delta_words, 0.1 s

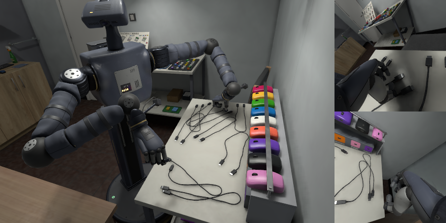R -78 511 523, 0 100 0, 63 0 -78, 12, tips 17 27 106, 18 66 108, 6 43 74, -10 40 66, -21 39 59. L 281 661 1083, 4 100 7, 46 4 -89, 10, tips 17 -29 106, 18 -65 107, 6 -43 74, -10 -40 66, -21 -39 59. Base. Camera 672, -4 51 86, 100 8 0

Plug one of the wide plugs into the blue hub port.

R right 0 close 1t500500500i500500500m500500500r500500501l500500500 L right 1 down 5 tipaway 0 open 1t500500500i500500500m500500501r500500500l500500500 B500500500
